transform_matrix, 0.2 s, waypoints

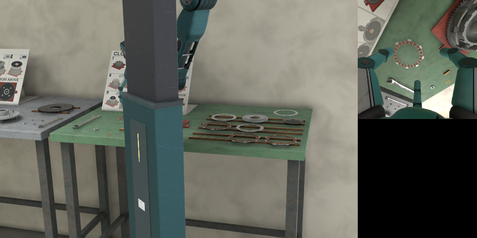R 46 430 946, 0 -1 -100, -64 -76 1, 110, tips 0 -64 153, 54 31 152, -55 32 153. Base. Camera -885 -1396 1404, 51 82 -26, 84 -54 -3
matrix: 0.764 -0.645 0.002 0.046 -0.645 -0.764 -0.013 0.430 0.010 0.009 -1.000 0.946; gripper: 0.110; thumb: 0.000 -0.064 0.153; index: 0.054 0.031 0.152; middle: -0.055 0.032 0.153
base: 0.000 0.000 0.000

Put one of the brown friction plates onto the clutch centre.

matrix: 0.766 -0.643 -0.002 0.036 -0.643 -0.766 -0.003 0.464 0.001 0.004 -1.000 0.933; gripper: 0.092; thumb: 0.000 -0.057 0.154; index: 0.040 0.023 0.152; middle: -0.040 0.023 0.153
